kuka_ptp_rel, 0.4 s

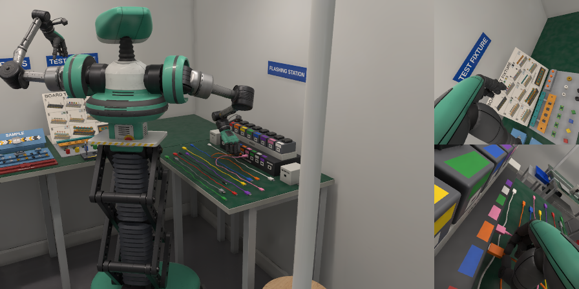R joints 55 61 -83 90 -113 105 0, 335 -416 29, -3 -8 -100, -83 -56 7, 0, tips 18 39 106, 19 54 108, 6 44 71, -10 41 63, -22 39 58. L joints -5 86 53 104 90 -99 11, 371 467 510, 0 0 -100, -100 0 0, 96, tips 15 12 123, 21 -106 124, 4 -106 125, -13 -107 122, -28 -104 102. Torso joints 342. Base. Camera -1636 -569 763, 94 12 -32, 12 -99 0

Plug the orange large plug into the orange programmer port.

R: PTP_REL {A1 0.23, A2 -0.27, A3 0.12, A4 -1.37, A5 0.02, A6 -0.07, A7 -0.93}
R: SET_thumb({thumb_x 0.1, thumb_y 0.9, thumb_z -0.2})
R: SET_index({index_x 0.3, index_y -1.2, index_z -0.1})
R: SET_little({little_x 0.8, little_y 0.0, little_z -0.9})
L: PTP_REL {A1 -0.11, A2 0.26, A3 -0.16, A4 -0.07, A5 0.10, A6 0.24, A7 0.12}
